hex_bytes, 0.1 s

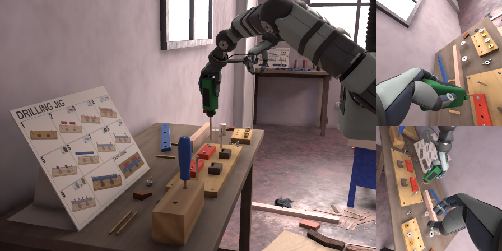R 260 146 1487, 1 100 0, -97 0 -24, 22, tips 13 22 105, 20 57 106, 6 56 106, -8 34 55. L 77 207 1341, -10 99 -6, 39 -2 -92, 33, tips 25 -17 104, 14 -64 106, 2 -60 106, -11 -54 102. Base. Camera 432, 0 23 97, 100 0 0

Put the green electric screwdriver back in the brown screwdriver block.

800800800800800800BC28008008008008008008008008008008008007FA7FF7D6800800800C73800800800800800800800800800800800800800800800
